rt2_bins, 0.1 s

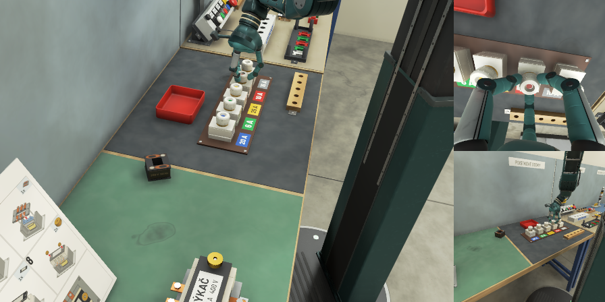R 229 -365 70, -1 1 -100, -70 -71 0, 29, tips 0 -23 152, 20 12 152, -20 11 152. Base. Camera 547 826 749, -19 -76 -62, -98 18 8

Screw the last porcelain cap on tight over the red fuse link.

0 128 128 128 128 128 119 230 128 128 128 128 128 128 128 128 128 128 128 128
